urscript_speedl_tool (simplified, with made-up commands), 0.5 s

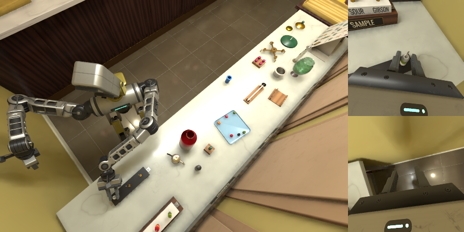R -726 935 95, -30 91 -27, -67 0 74, 45. L -287 985 -73, 14 61 -78, -98 -1 -18, 28. Base. Camera 1905, 3 92 38, 100 -4 0

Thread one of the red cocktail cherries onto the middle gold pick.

right: speedl(in_tool([0.000, 0.000, 0.000, 0.00, 0.00, 0.00]), a=5)
right: rq_move(150)
left: speedl(in_tool([-0.017, -0.015, -0.099, 0.00, 0.00, 0.00]), a=5)
left: rq_move(191)
set_base([0.000, 0.000, 0.000])
